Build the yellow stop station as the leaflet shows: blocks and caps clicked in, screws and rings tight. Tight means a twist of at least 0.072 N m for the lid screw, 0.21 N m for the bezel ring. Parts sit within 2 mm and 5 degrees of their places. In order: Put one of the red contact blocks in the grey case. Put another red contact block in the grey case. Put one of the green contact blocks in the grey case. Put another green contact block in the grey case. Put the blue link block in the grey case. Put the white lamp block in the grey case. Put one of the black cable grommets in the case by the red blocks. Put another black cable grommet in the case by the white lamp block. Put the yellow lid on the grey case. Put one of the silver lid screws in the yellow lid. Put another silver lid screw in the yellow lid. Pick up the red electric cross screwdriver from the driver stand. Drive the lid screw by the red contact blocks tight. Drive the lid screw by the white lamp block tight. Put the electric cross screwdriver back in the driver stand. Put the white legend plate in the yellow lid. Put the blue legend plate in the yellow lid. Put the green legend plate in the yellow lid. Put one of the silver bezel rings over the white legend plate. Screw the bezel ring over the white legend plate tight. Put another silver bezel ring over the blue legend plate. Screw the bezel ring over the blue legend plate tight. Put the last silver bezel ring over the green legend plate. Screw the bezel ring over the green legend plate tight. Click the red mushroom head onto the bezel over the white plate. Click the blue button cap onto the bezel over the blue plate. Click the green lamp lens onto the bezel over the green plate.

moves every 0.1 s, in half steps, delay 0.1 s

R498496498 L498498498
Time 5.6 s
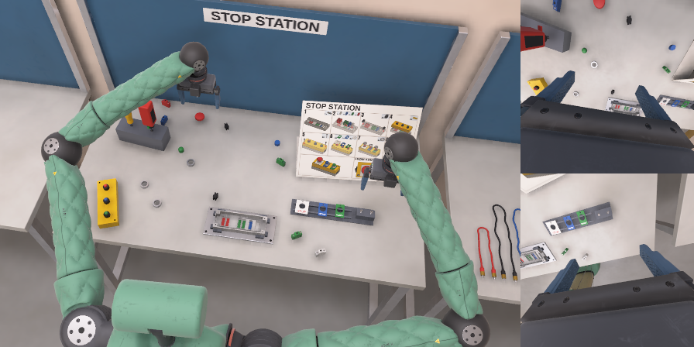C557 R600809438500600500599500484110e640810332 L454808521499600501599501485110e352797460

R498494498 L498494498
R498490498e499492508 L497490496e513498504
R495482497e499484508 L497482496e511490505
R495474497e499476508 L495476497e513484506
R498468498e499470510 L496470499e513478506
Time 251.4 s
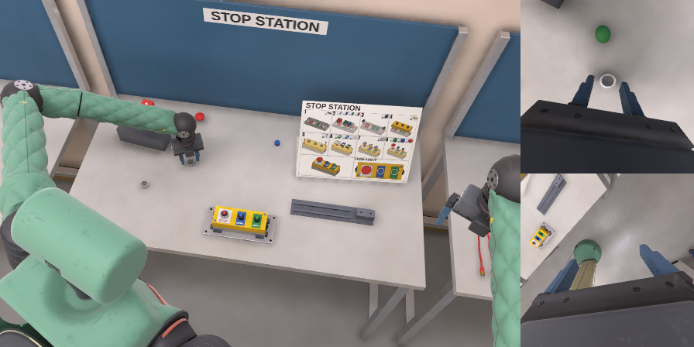C557 R612719356500600500581500441110e599721243 L440874507499600500595501530047e326768485

L500506500
L500514500
L498516498
L498512498
L498508498
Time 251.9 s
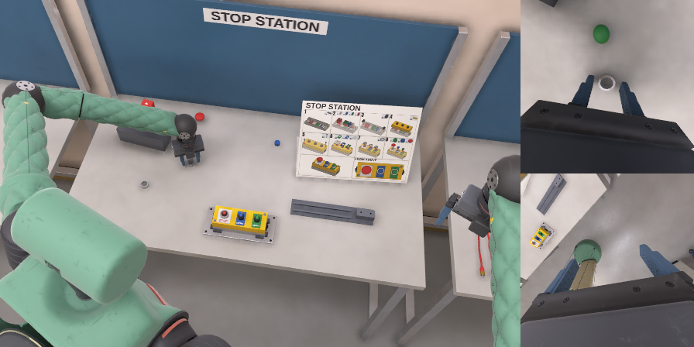C557 R612719356500600500581500441110e599721243 L440877507499600501595501530047e327769486

L496504499500500498473
hold
L498498500
hold
L498496500
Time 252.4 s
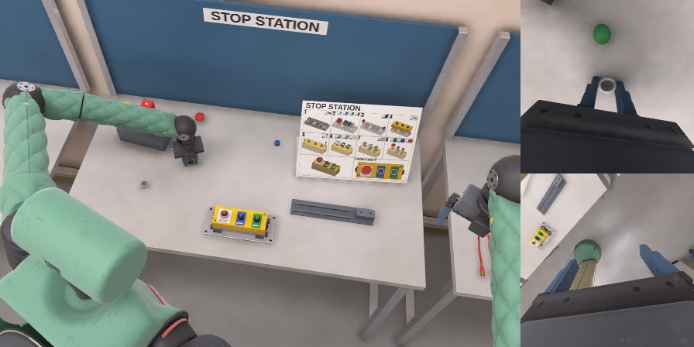C557 R612719356500600500581500441110e599721243 L440878507500600500595500530030e327770486

L498486500
L499474496500494500500
L508462483500472500500
L518456469498446500500
L532458455498426500500
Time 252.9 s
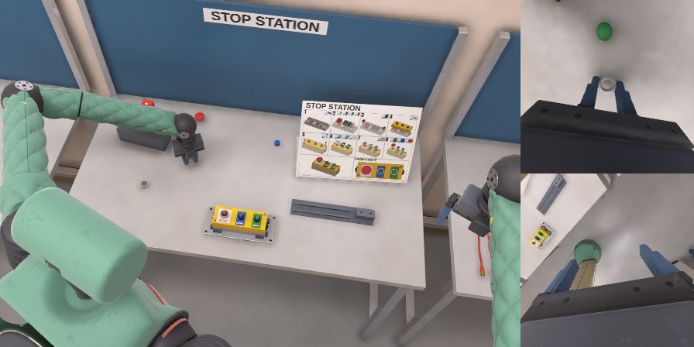C557 R612719356500600500581500441110e599721243 L441872505500600500590500544030e326768485

L542464443500414500500e536506513
L548470439500408500500
L546474441500408500500
L546478439500408500500
L545478437500408500500e550522511
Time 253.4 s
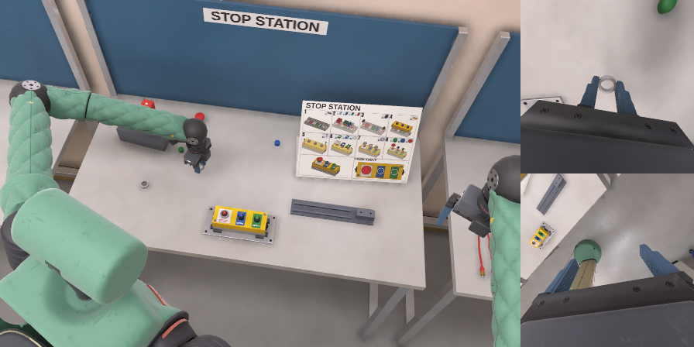C557 R612720356500600500581500441110e599721243 L454864490500600500529500596030e334771488

L547476435498408500500e554518512
L545476435498410500500e554522510
L547478431500408500500e554530508
L547478431500406500500e558530508
L543478437500408500500e557528506
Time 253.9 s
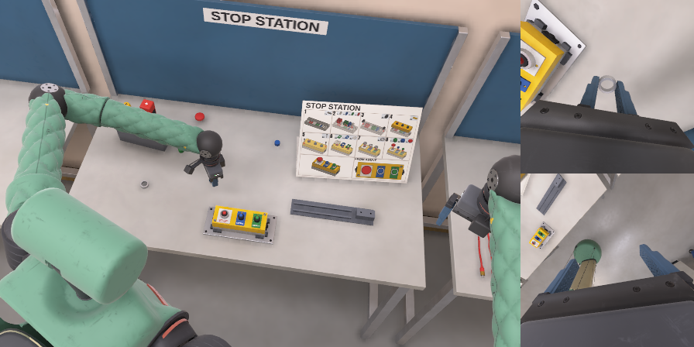C557 R612719356500600500581500441110e599721243 L468858472500600499445501584030e346777490

L543478435500410500500e559532504
L543478433500408500500e563532503
L543478433500408500500e567534500
L545478431500408500500e570538498
L545482435500410500500e572542494
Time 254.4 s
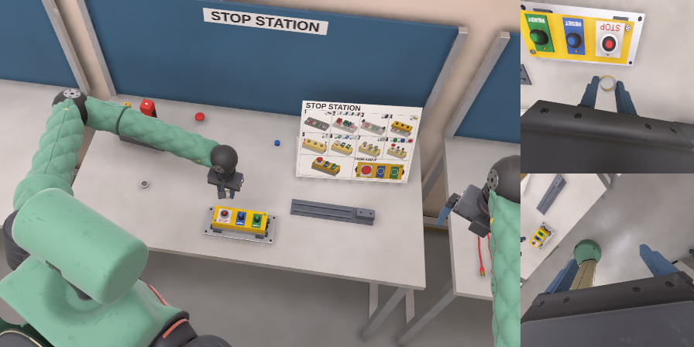C557 R612719356500600500581500441110e599720243 L480853454500600499401500512030e362785491

L543492437500410500500e570542492
L533506449500420498500
L521518463500438498500
L507520481500468500500
L501516494500490500500
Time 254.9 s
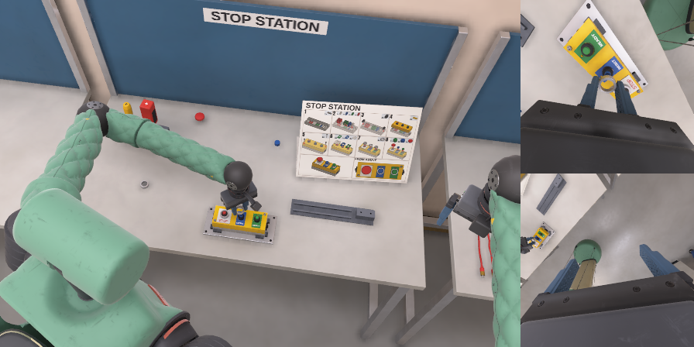C557 R612720356500600500581500441110e599720243 L490854441501600500416501445030e373796488

L498510500
L496504501
L498500500
L498500498
hold
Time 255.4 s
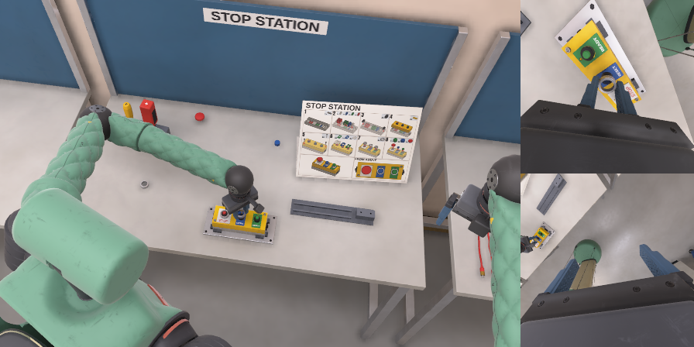C557 R612719356500600500581500441110e599720243 L491856441501600500417501444030e373797488

hold
hold
L496506503
L496516503
L498514502
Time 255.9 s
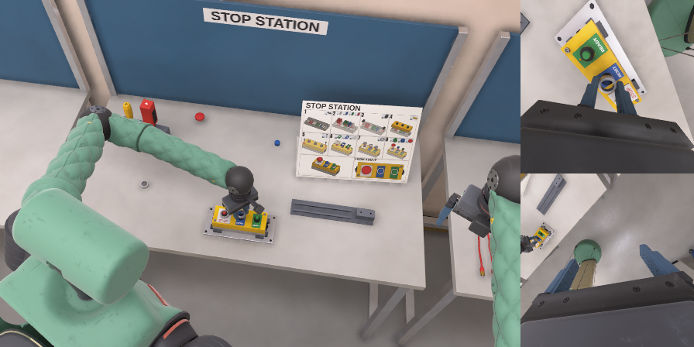C557 R612719356500600500581500441110e599720243 L490859441501600500417501444030e373798487

L500504502
L498500500
L496500499
L495500497
L497500496
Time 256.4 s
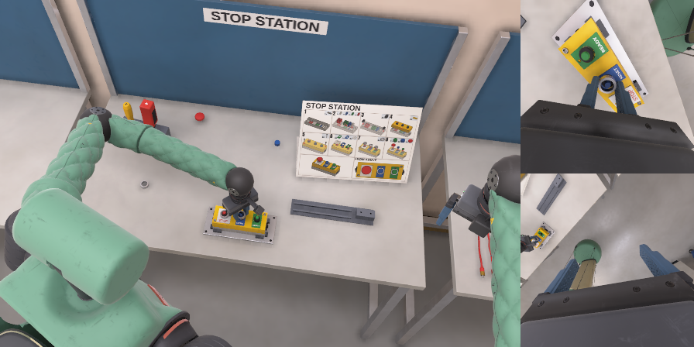C557 R612719356500600500581500441110e599720243 L490860441501600500417501444030e373798487

L498502498
L498502502
L498502502
L498502500
hold
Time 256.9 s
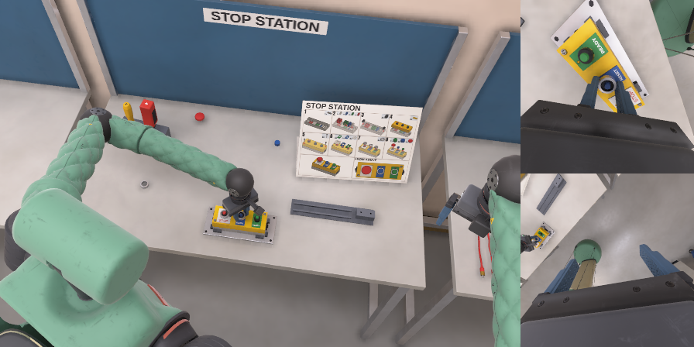C557 R612719356500600500581500441110e599720243 L491861441501600500417500444030e373799487

hold
L498500500500544500500e511482508
L498500502500592500500
L498500502500608498500
L498500502500610498500e518466512
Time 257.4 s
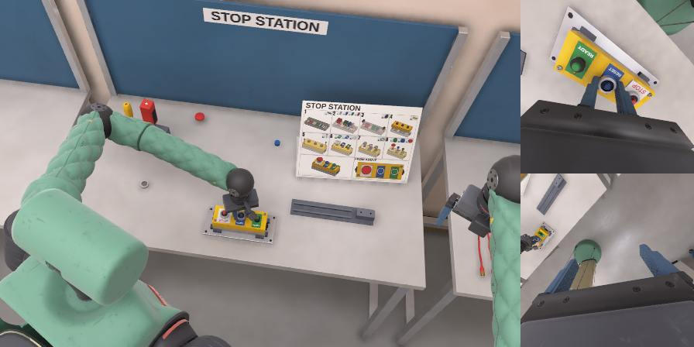C557 R612719356500600500581500441110e599720243 L491861441501600499400501495030e374793489

L498500502502610500500
L500500502502610498500e522464511
L500498502500610498500
L500498502502612498500
L500498500502610498500e522464509
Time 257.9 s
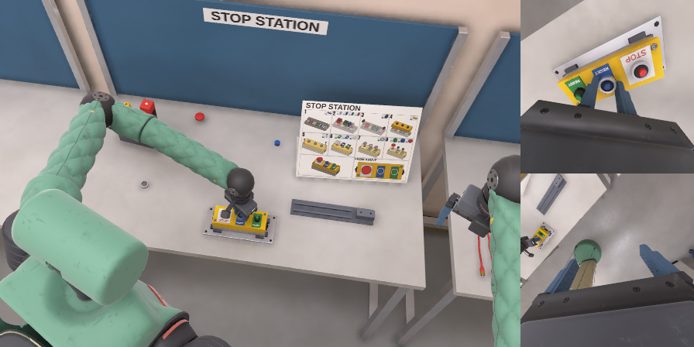C557 R612719356500600500581500441110e599720243 L491861441500600499445501583030e377783492

L500498500502612498500
L500498500500612498500
L498498500500612500500e521468507
L498498500500610498500
L498498500500610498500e521466505
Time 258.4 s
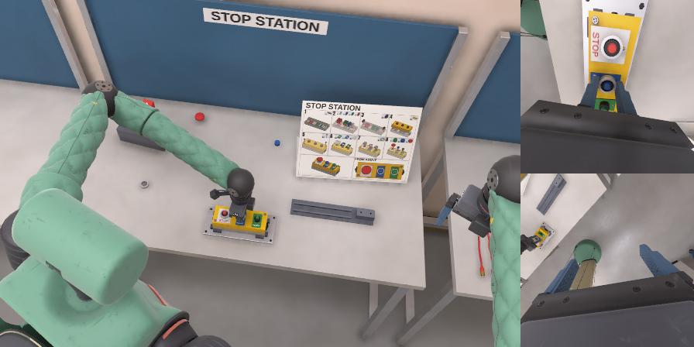C557 R612720356500600500581500441110e599720243 L491861441499600499544501590030e381774495

L498496500500612500500
L498496500502610500500
L498496498502612498500
L498496498500612500500e523464505
L496496499500610500500
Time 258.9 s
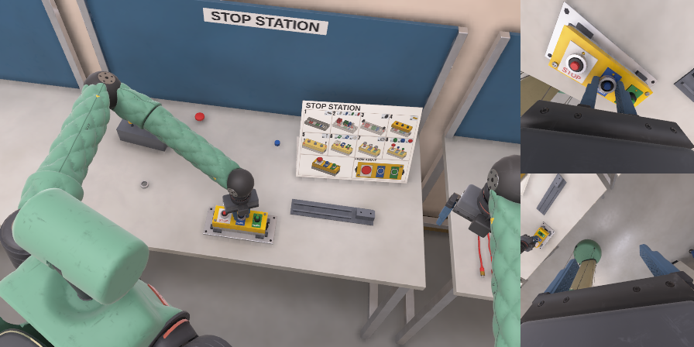C557 R612719356500600500581500441110e599720243 L491861441499600500600501506030e385764496

L498496498500610498500
L496496499500608498500e520470501
L496496501500608498500
L496496501500610500500
L496496501500612500500
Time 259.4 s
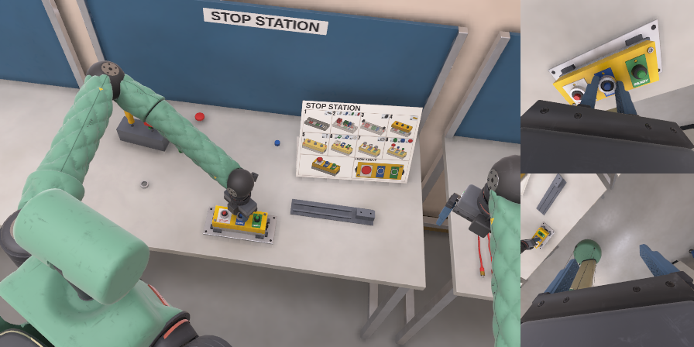C557 R612719356500600500581500441110e599721243 L491861441500600500556500417030e389756497

L496496501500610498500e522470499
L498496500500602500514
L498496500502564500512
L496496499500522500500
L496498499500504500500
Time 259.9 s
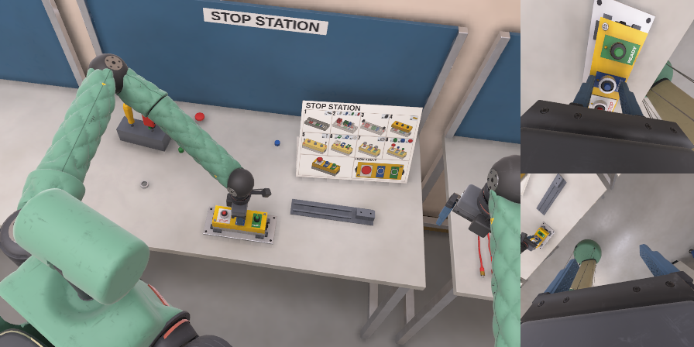C557 R612720356500600500581500441110e599720243 L490861441500600500489500401042e392750497

hold
hold
hold
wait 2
L498498498500454500500
L498498498500408500500
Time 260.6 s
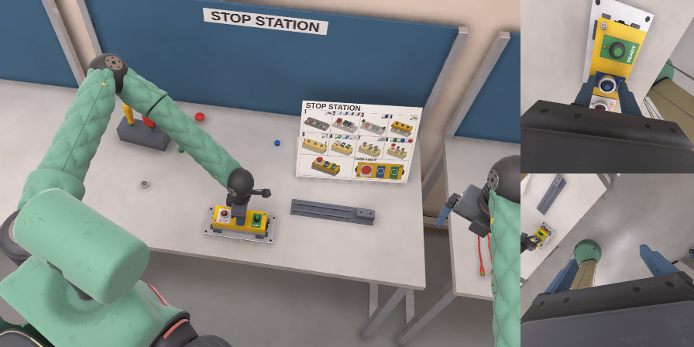C557 R612719356500600500581500441110e599720243 L491861441500600501502501400042e391751497

L498498500500392498500e494530499
L498496500500394498500
L498498498500390500500
L498498498500390500500
L498498500500392500500e495534497
